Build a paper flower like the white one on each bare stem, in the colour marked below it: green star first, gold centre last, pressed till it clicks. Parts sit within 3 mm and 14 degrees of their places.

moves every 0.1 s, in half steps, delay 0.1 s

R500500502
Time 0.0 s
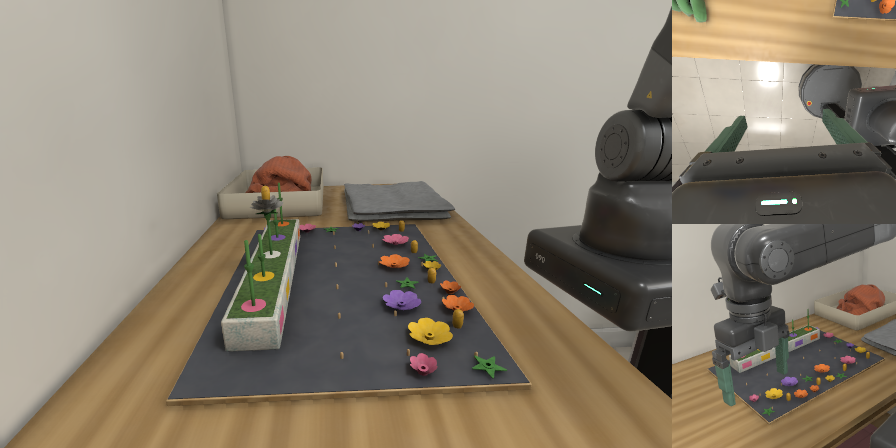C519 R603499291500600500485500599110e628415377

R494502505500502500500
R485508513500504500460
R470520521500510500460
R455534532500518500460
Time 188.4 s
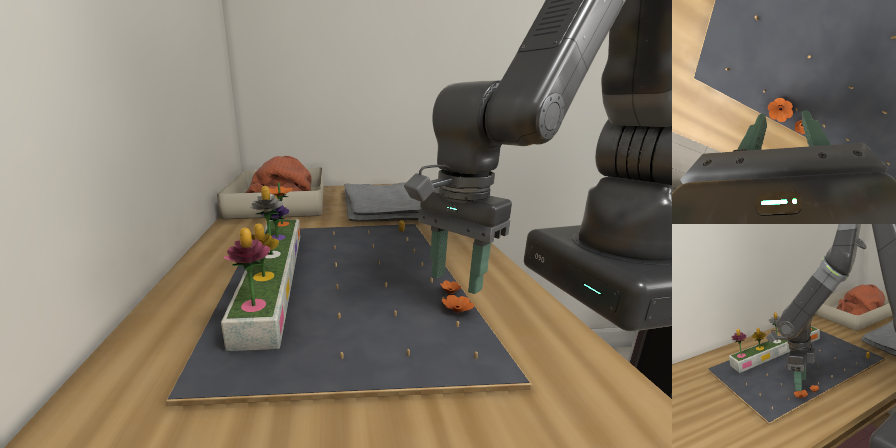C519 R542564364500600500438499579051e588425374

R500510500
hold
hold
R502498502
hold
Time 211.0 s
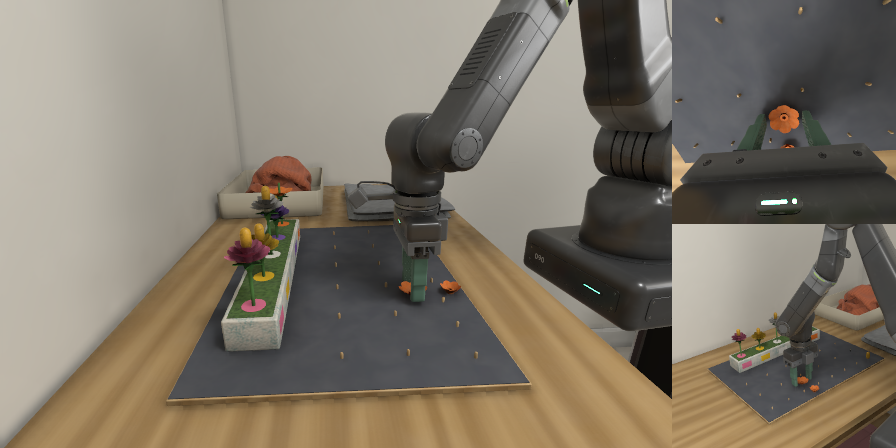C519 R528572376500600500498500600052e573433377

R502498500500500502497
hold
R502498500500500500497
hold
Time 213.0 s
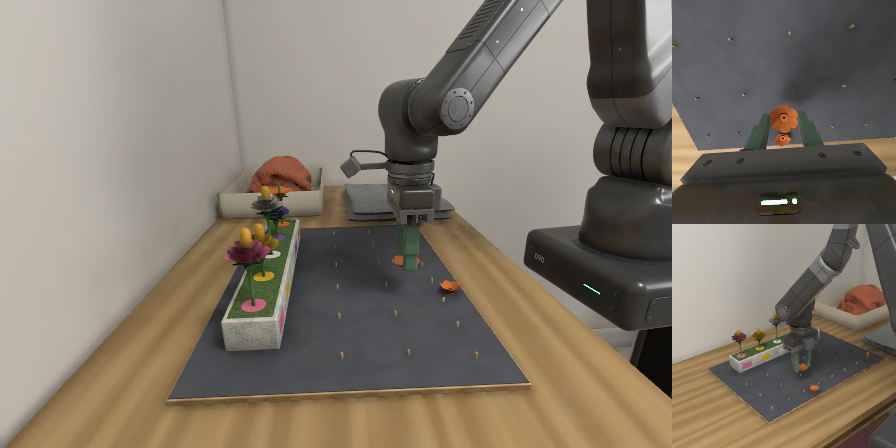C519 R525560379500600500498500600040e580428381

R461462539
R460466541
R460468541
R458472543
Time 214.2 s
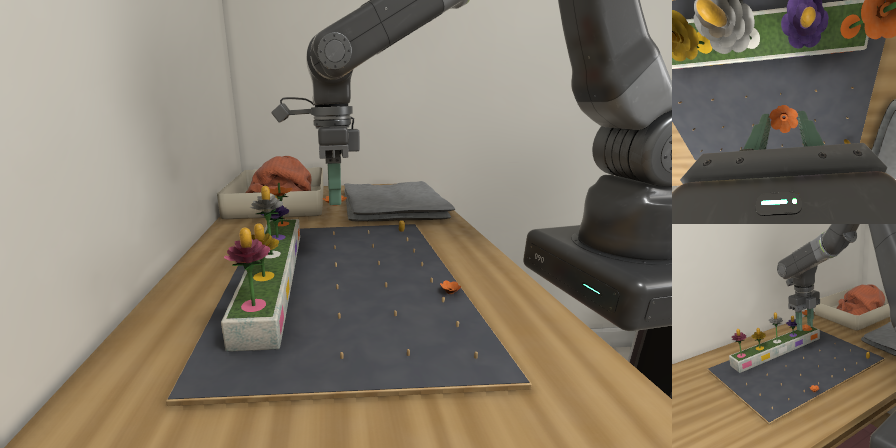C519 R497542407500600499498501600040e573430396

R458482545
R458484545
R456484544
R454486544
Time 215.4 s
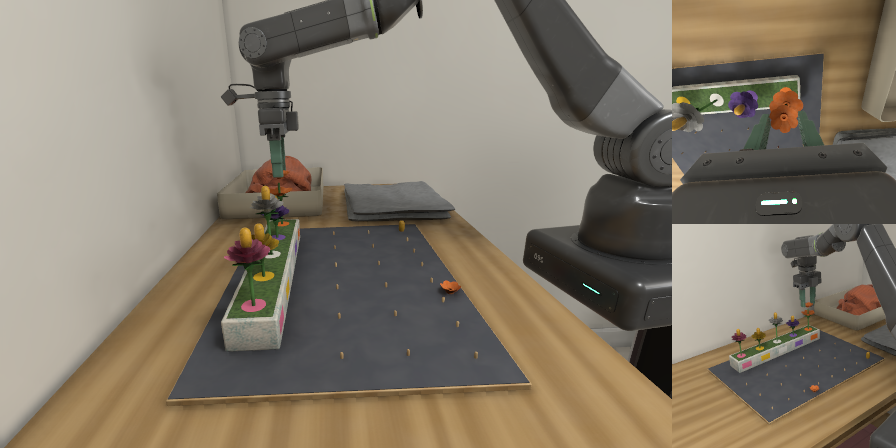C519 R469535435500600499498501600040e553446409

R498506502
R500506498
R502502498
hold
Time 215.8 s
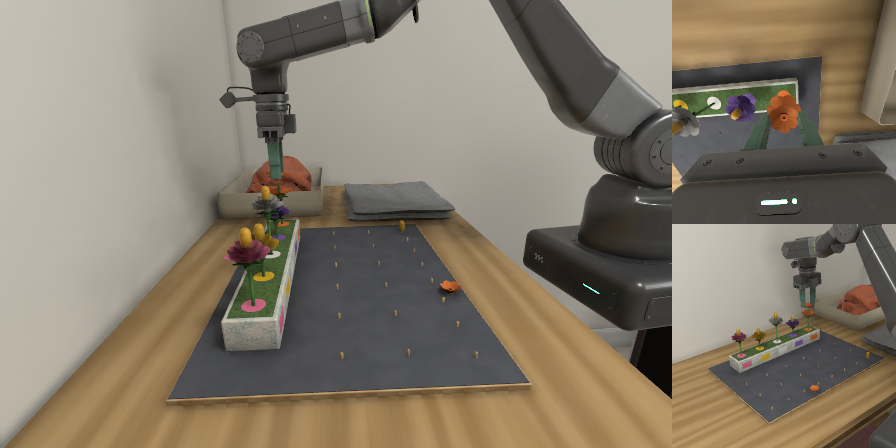C519 R468536435500600500498500600040e552447409

hold
hold
hold
R502498496
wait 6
R504502500
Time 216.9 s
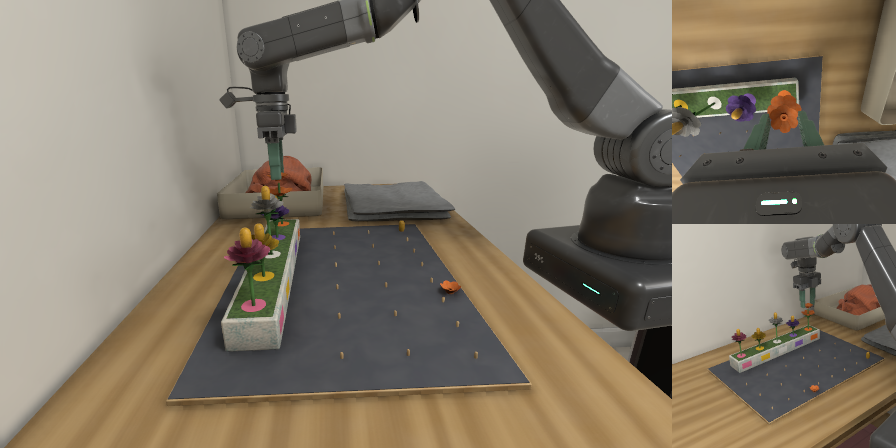C519 R468536435500600500498500600040e552447409

R506506501
R504506498
R502504498
hold
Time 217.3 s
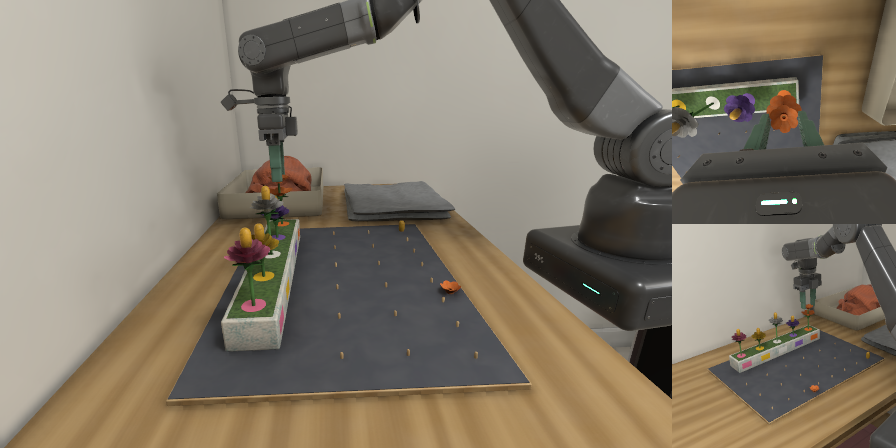C519 R469538435500600500498500600040e552447409

R502504500
R502508500
R502514498
R502518498
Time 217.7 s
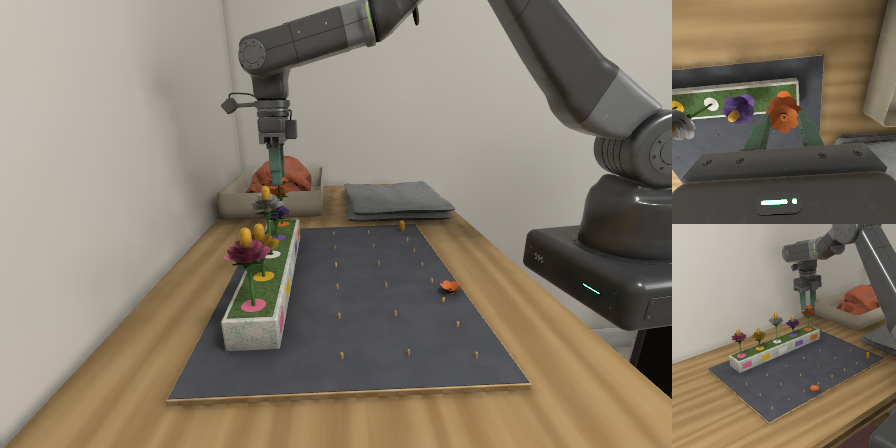C519 R469540435500600500498500600040e552448409

R502518498500500500511
R502510498
hold
hold
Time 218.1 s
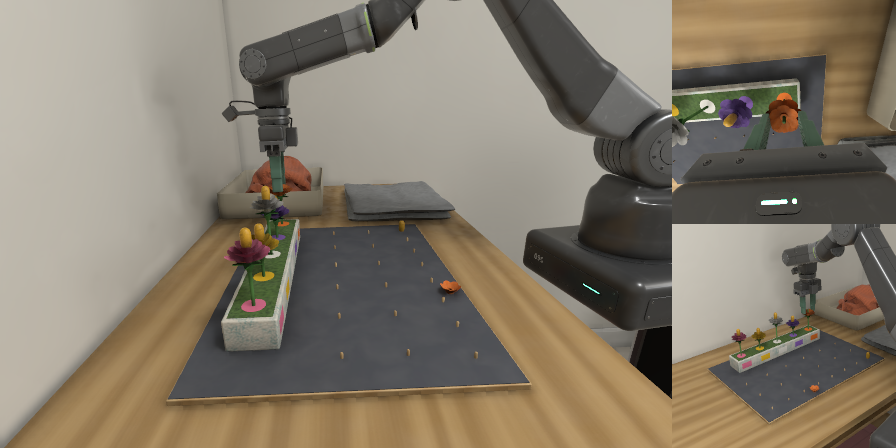C519 R469543435500600500498500600048e551449409

R502498500
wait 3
R502484498
R506472497502500500487
R523468484502504500500
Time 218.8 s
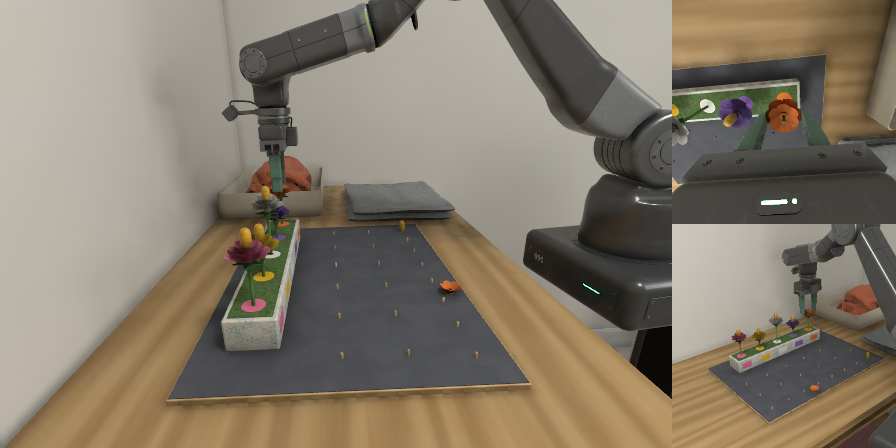C519 R469542435500600500498500600051e551449409

R543474466500506500500
R565486449500508500500
R580498439500512500500
R586508433500512500500
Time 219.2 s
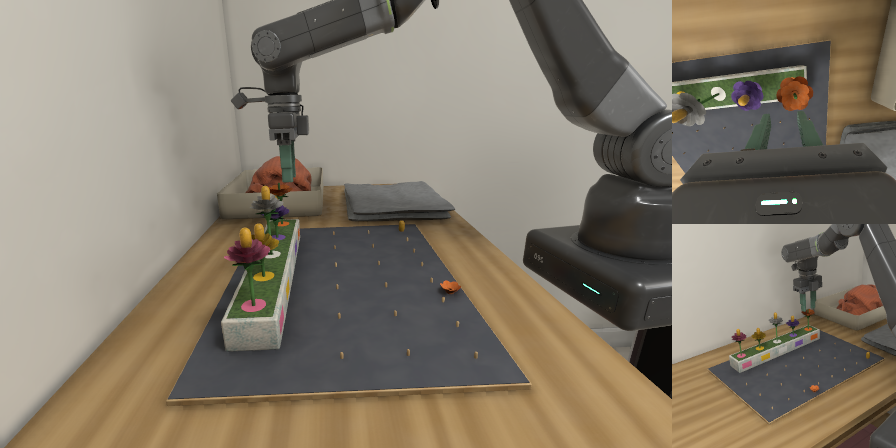C519 R477537429500600500502500600038e559440406

R588516433500512500500
R586520433500512500500
R586522435498512500500
R584524435498512500500
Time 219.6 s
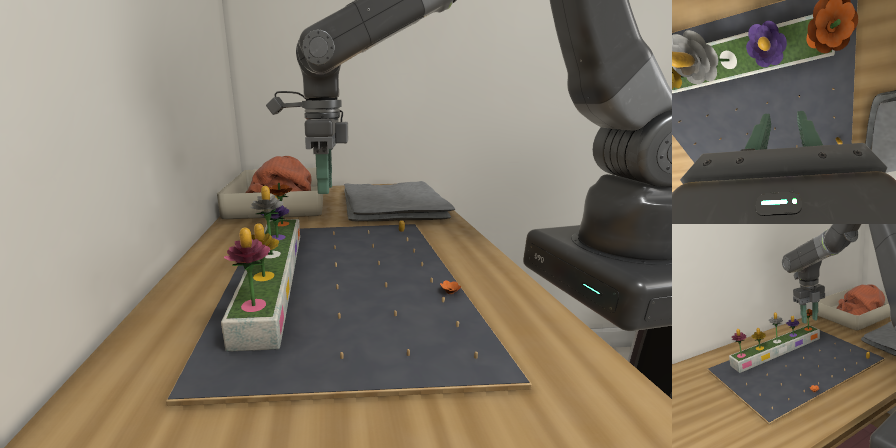C519 R496540414500600501512499599038e572430399

R584526435500512498500
R584530435500512498500
R584532437500512500500
R584534439498512500500
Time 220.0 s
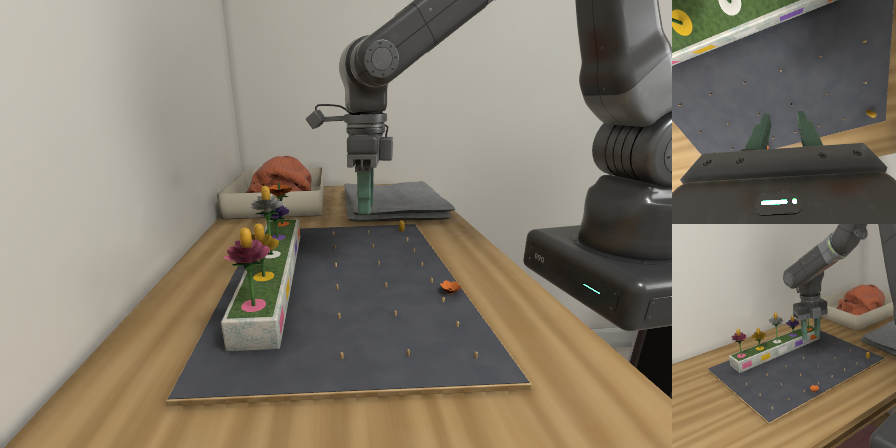C519 R514547399500600500521500598038e582425393

R582536439498512500500
R580540439500512500500
R577544440500512500500
R571548448498510500500
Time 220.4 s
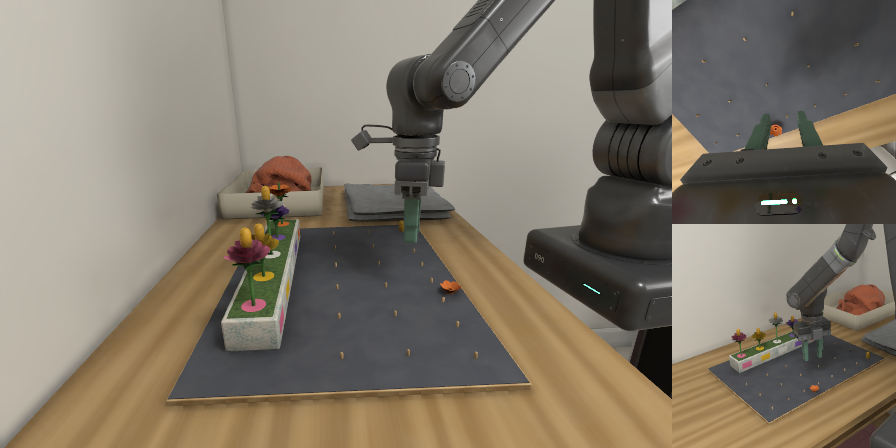C519 R532555386500600501530500595038e588423386

R558548457498510500500
R534538475
R513526493
R502512502
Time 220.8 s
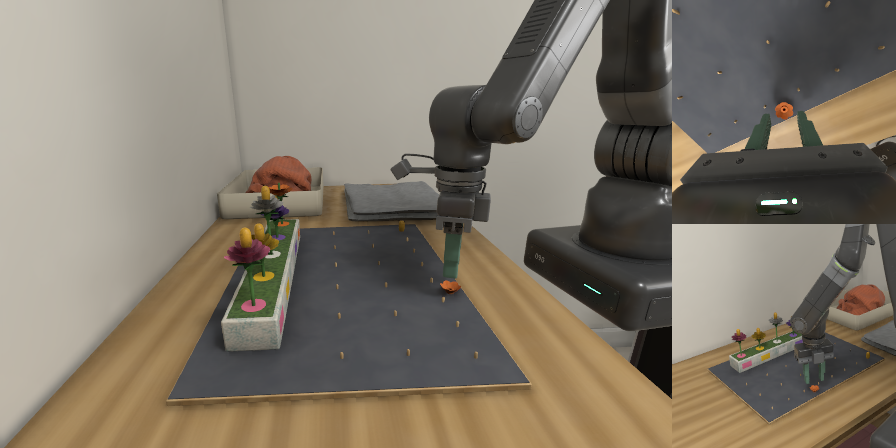C519 R544565376499600500537500593038e587424379

hold
R500498500
hold
hold
hold
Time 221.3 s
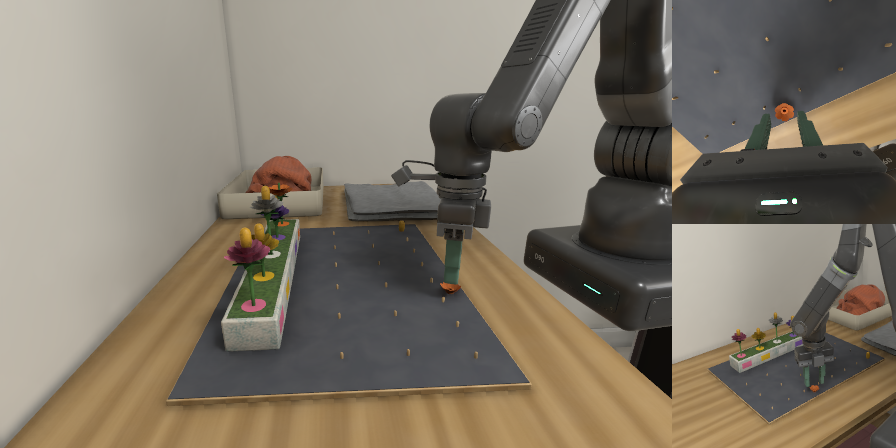C519 R544567376500600500536500593038e585425378

R500500502
hold
R500500502
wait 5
R502510502
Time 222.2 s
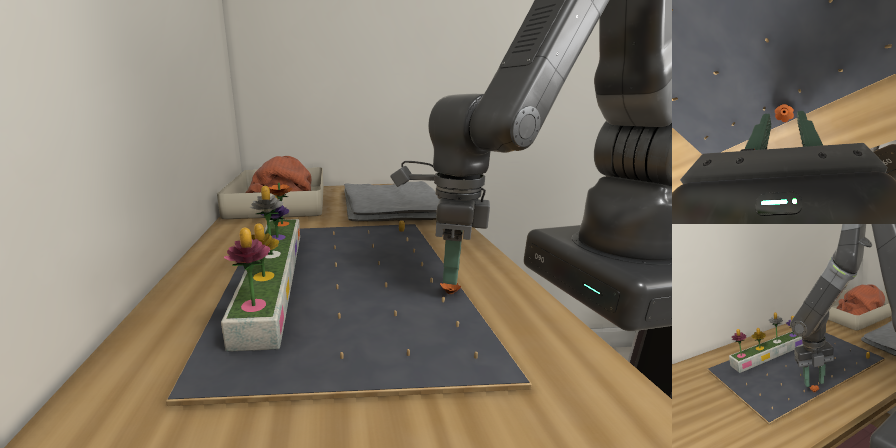C519 R543567377500600500536500593038e585425378

R502522502
R502524500
R502520500
hold
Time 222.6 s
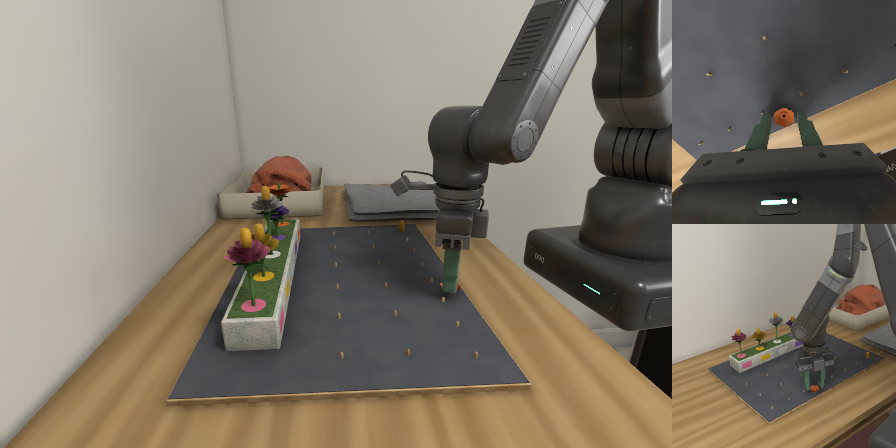C519 R543571377500600500536500593038e582428377

hold
hold
R502500500500500500497
R502500500500500500496
hold
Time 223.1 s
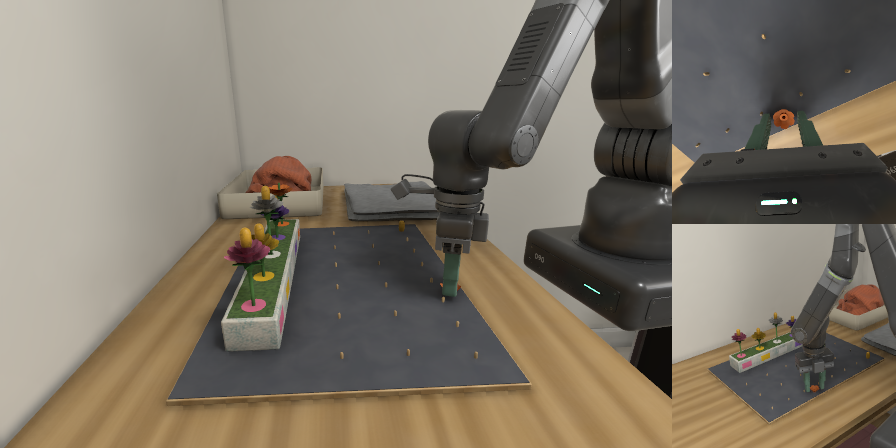C519 R544572377500600500536500593038e580428376

R502498502500500500497
hold
R500500500500500500497
hold
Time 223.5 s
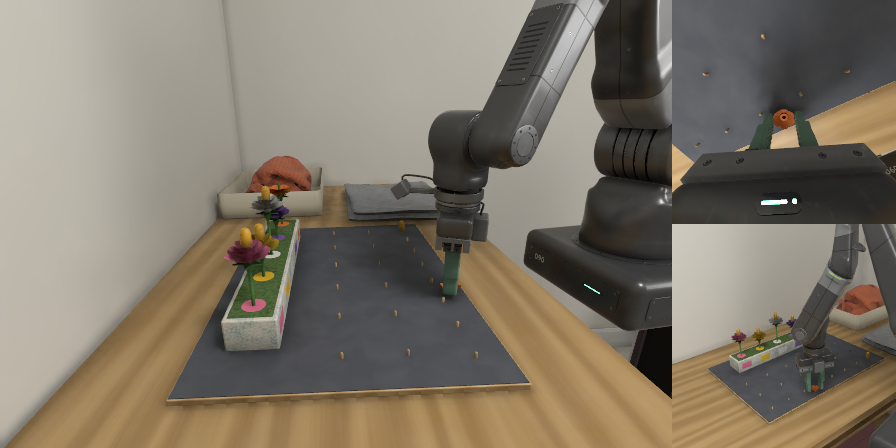C519 R544572377500600500536500593030e580428376

hold
R502498500500500500496
R502498500500500500509
R502500500500500500497
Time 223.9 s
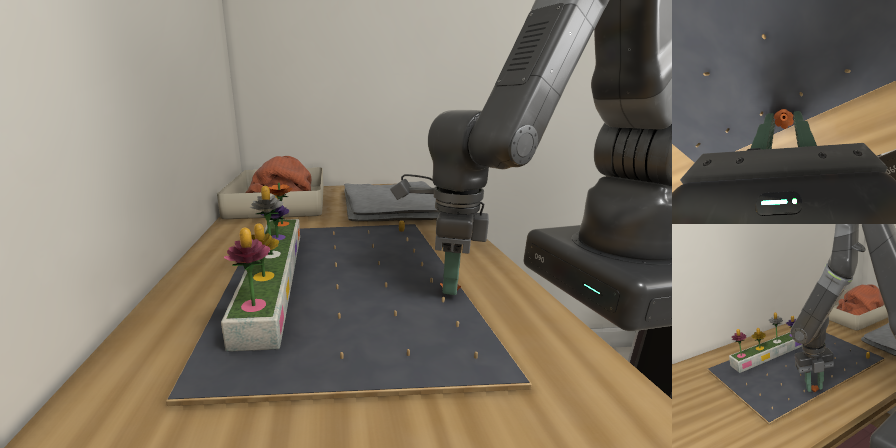C519 R544572377500600500536500593027e580428376

hold
R500496502
R500490502500500500496
R500482502500500500509
R498478504
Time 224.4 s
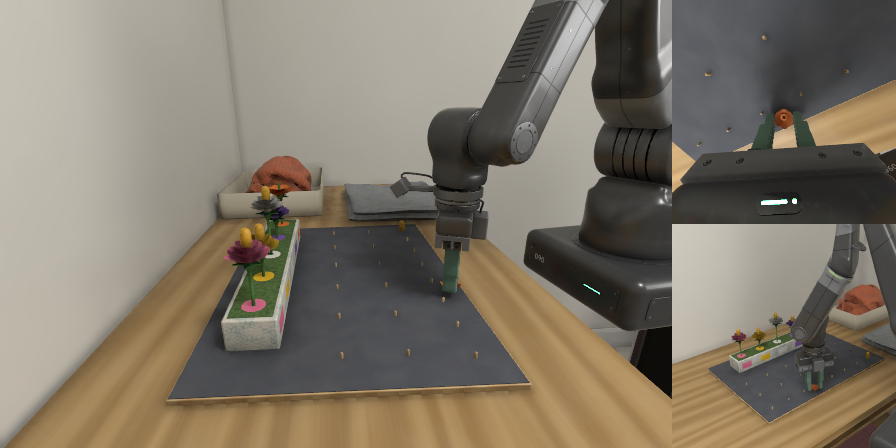C519 R543571377500600500536500593026e581428377

R489476511500502500497
R478476518500502500496
R470478525500502500509
R461478531500502500509
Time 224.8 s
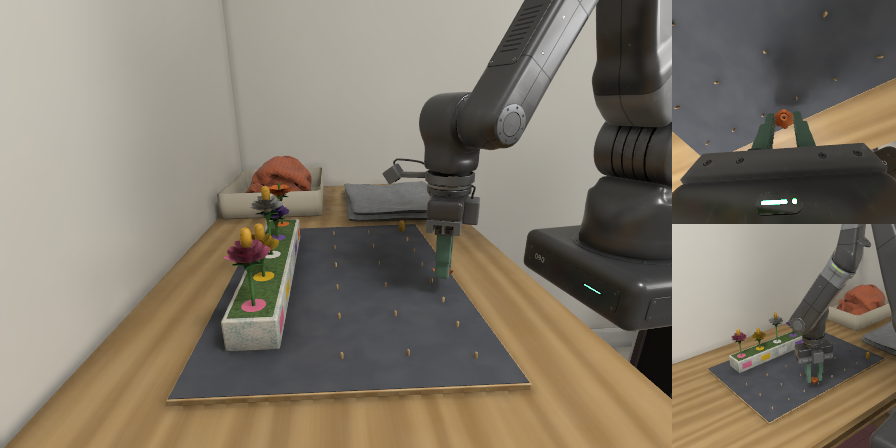C519 R540566380500600500537500593026e584426380

R455474534
R453472536500502500500
R453472538
R452474540502502502500
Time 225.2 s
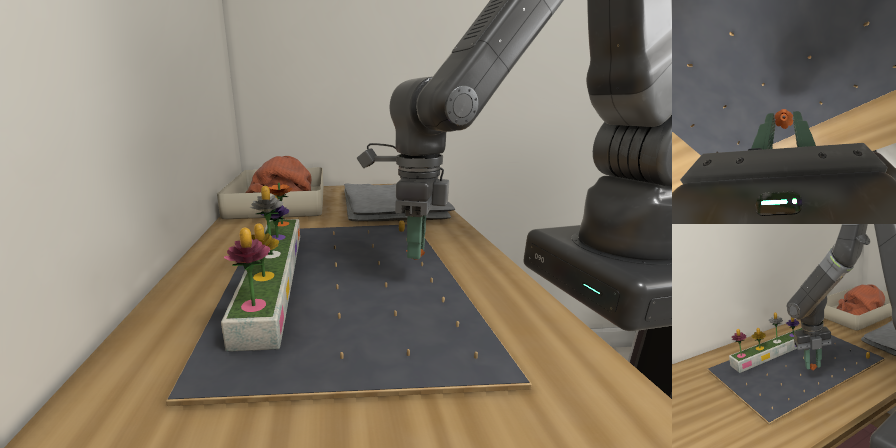C519 R530560387501600500539500592026e583425385

R452474540502504502500
R453474538500504500509
R453474538500502500500
R451474538
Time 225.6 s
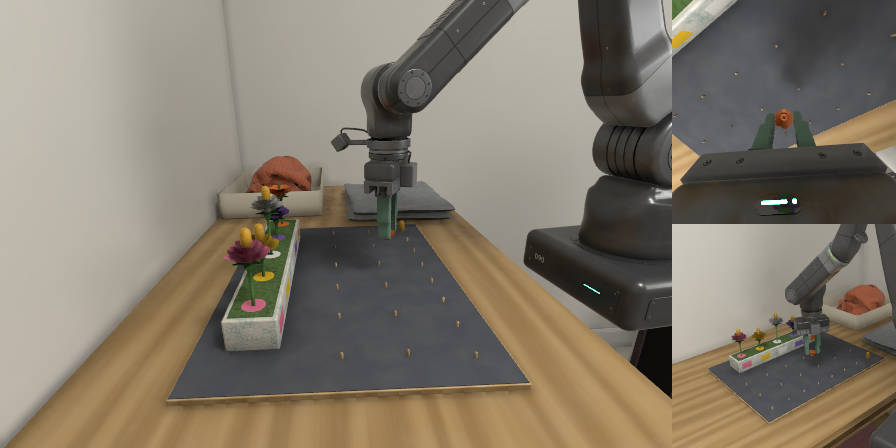C519 R519554396500600500541500591026e580426390

R453474538500502500500
R453476538500504500500
R453476538
R453476538
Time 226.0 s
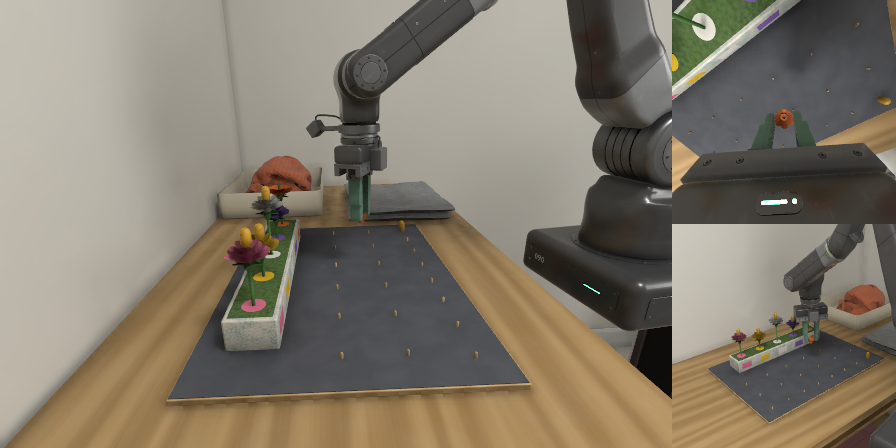C519 R508549404501600500543500590027e576428394

R453474538500502502500
R453476538500504502500
R453476538
R451476538502502500500
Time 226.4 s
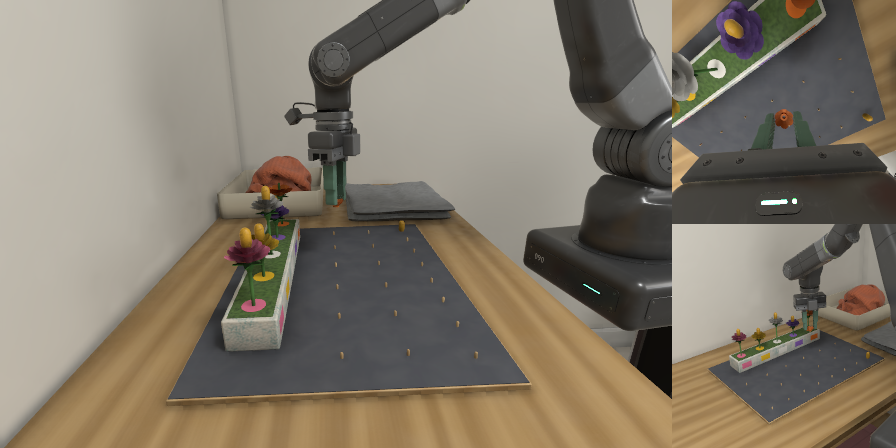C519 R497544413500600500544500590027e572431398

R453478538502502500500
R452478540500502500500
R450478540500502500500
R451478538500504502500
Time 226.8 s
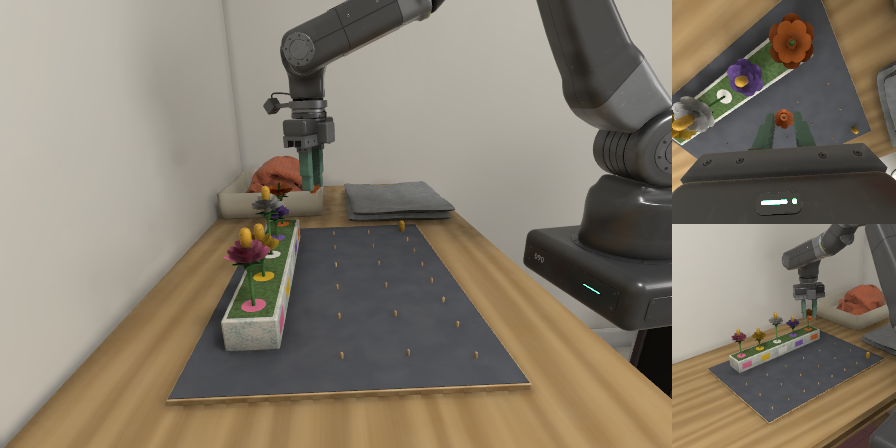C519 R486539422500600500545500589027e565435402

R451480538
R450482540500502500500
R455486536500502500500
R461490531
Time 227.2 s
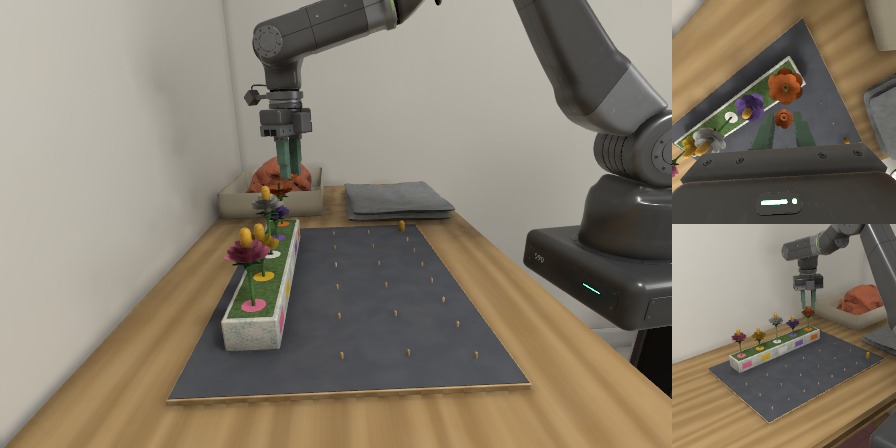C519 R475535430501600500547500588027e558441406

R470494523502502502500
R481502514
R491506507
R500508502500500500500
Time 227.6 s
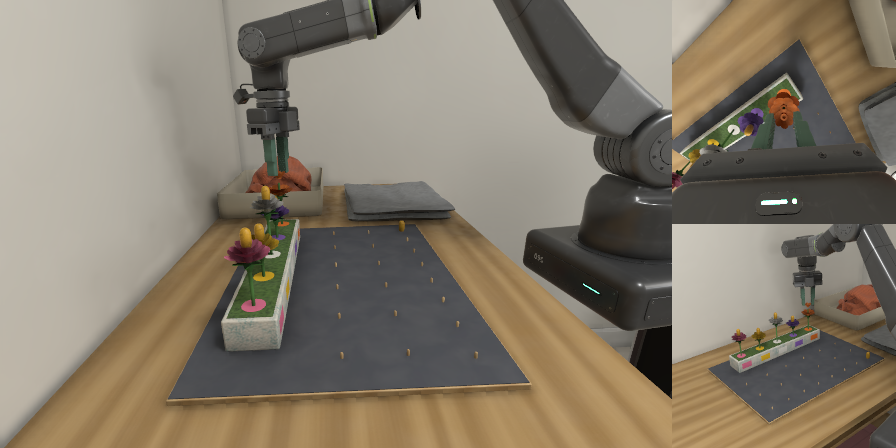C519 R469535435500600500548500588027e553446409

R502506498
R502502498
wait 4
R504498498
hold
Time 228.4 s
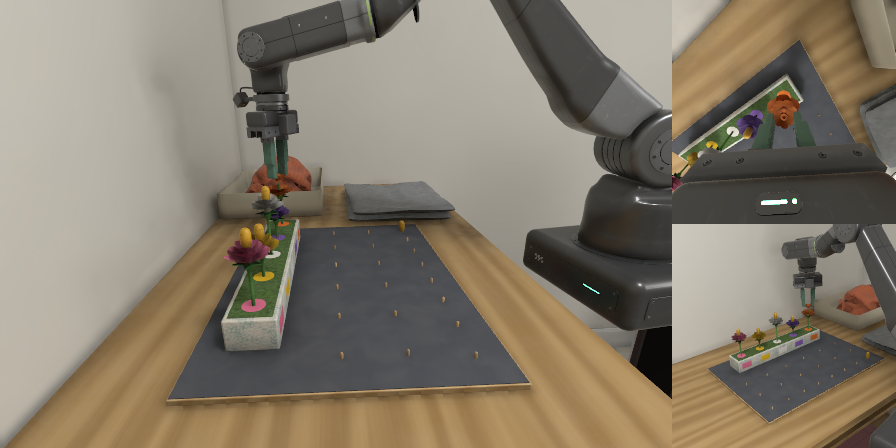C519 R468536435500600500548500588027e552447409

R502496498
hold
R502498498
hold
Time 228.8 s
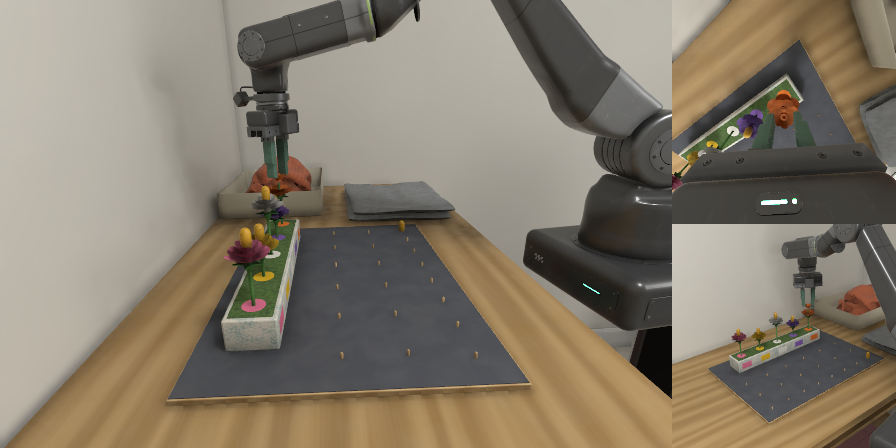C519 R469536435500600500548500588027e552447409

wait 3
R502502498
R502506498
R502506498
R502504500
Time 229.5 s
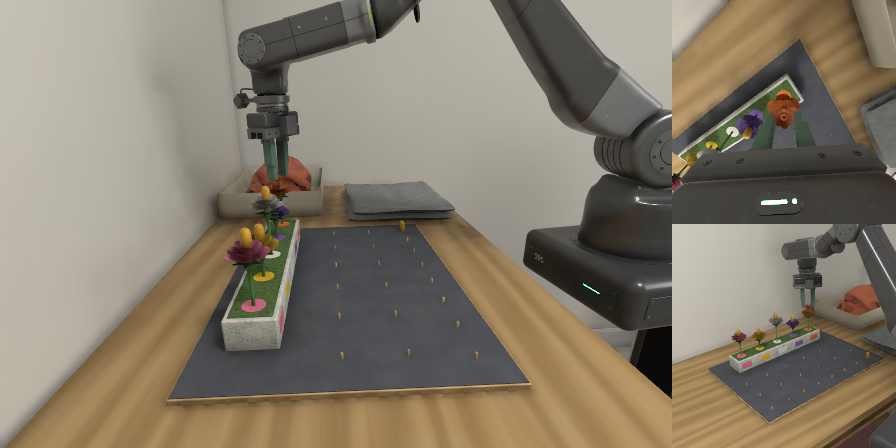C519 R469537435500600500548500588027e552447409

R502504500
R502504498
R504512498
R504518498500500500512
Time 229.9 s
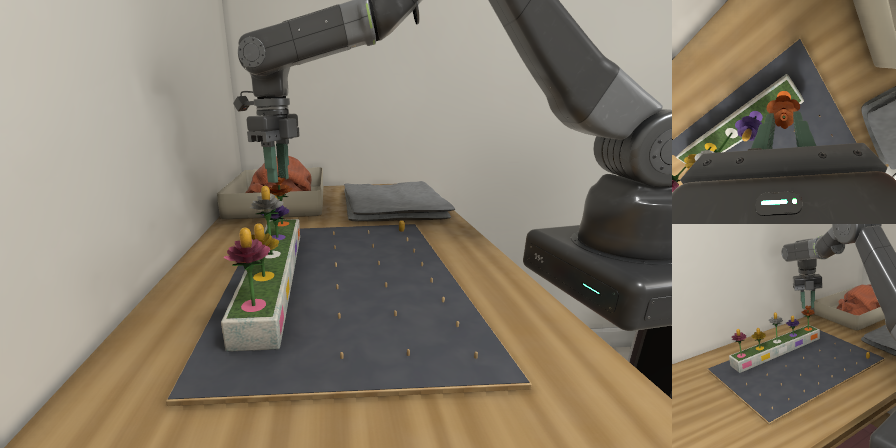C519 R468539435500600500548500588027e552448409

R502514500
hold
hold
R502498498
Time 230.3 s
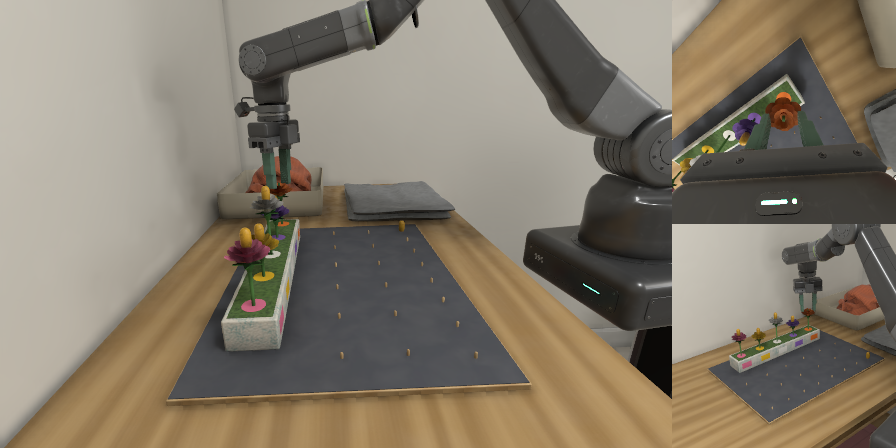C519 R469541435500600500548500588039e551448409

hold
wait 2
R502484500
R506470501500500500485
R528468504500494500500
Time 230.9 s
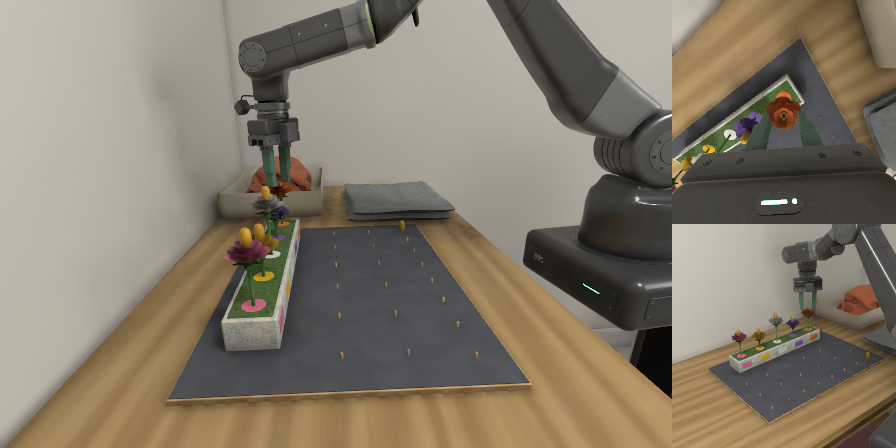C519 R469539435500600500548500588039e551448409

R555476509500488500500
R581490517500484500500
R599506521500482500500
R605520521500480500500
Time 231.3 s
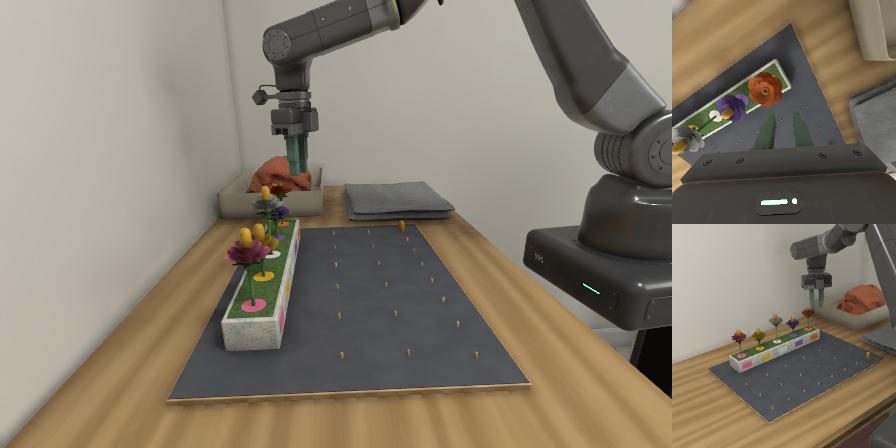C519 R482536438500600500540500592024e560440410

R605526521500478500500
R603532521500478500500
R603536521500480498500
R601540521500480498500
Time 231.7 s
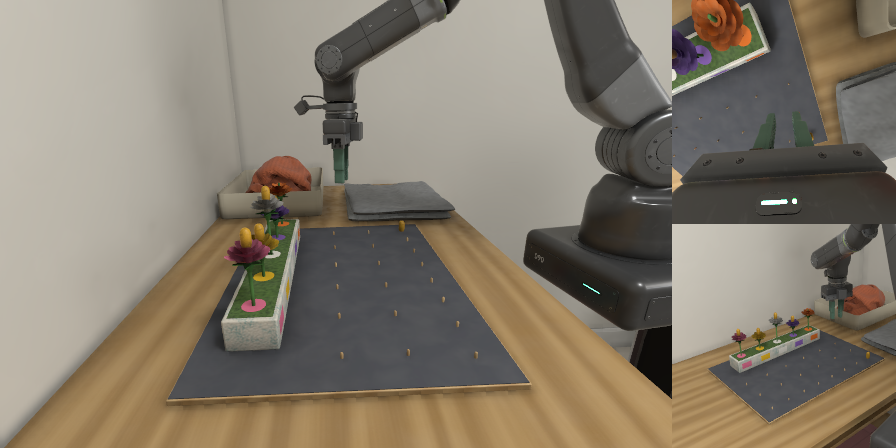C519 R505543443500600500524500597024e573431412

R599542521500480500500
R595548520500480500500
R593554518502480500500
R581556517502480500500
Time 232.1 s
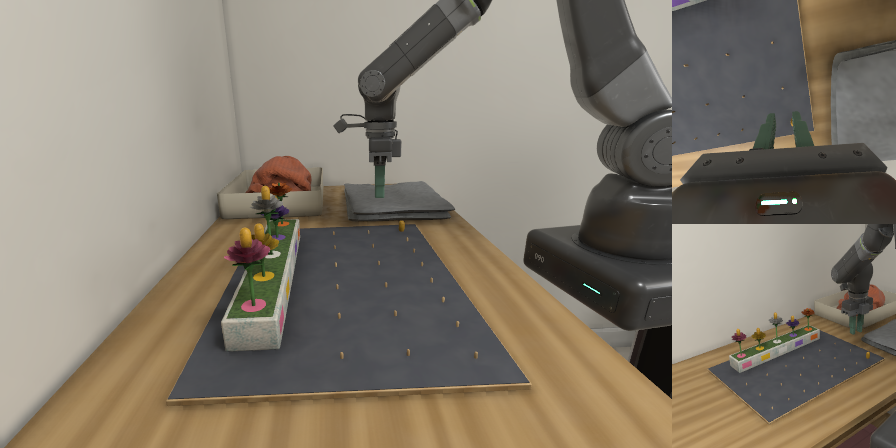C519 R526553447500600500509501600024e580427415

R567554514500482498500
R538542507500490498500
R512526501
R502512498
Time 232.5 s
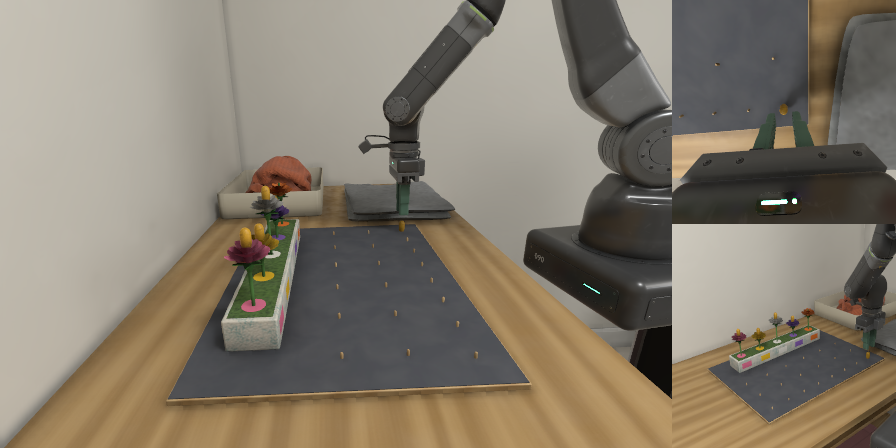C519 R537564450500600500498500600024e579428418

hold
hold
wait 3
R500516498
R500530498
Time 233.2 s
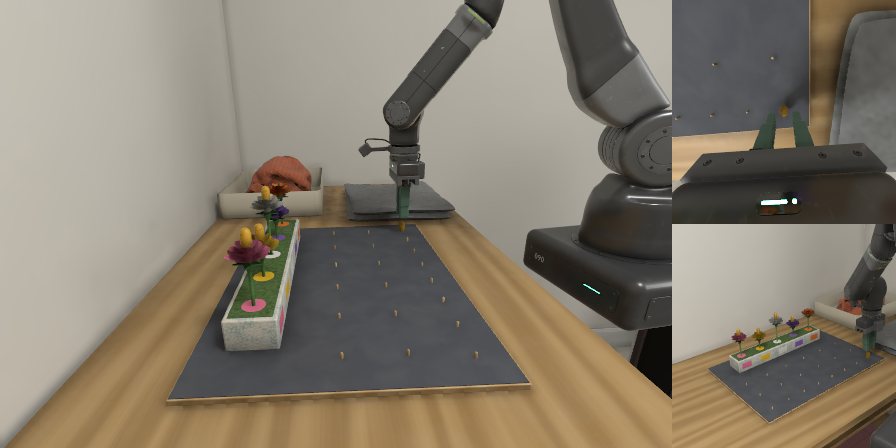C519 R537565450500600500499500600024e577429418

R500532498
R502526500
R502516498
R502504498
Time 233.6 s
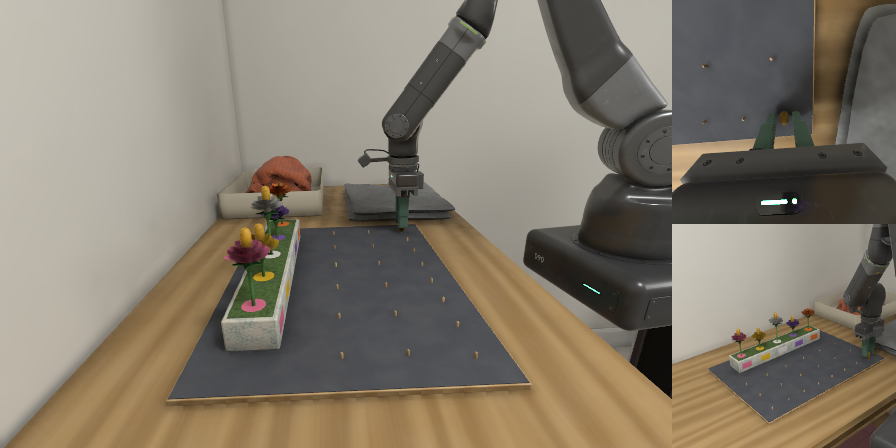C519 R537571450501600500499500600024e572432420

hold
R502498500500498502486
hold
R502498498500500500500
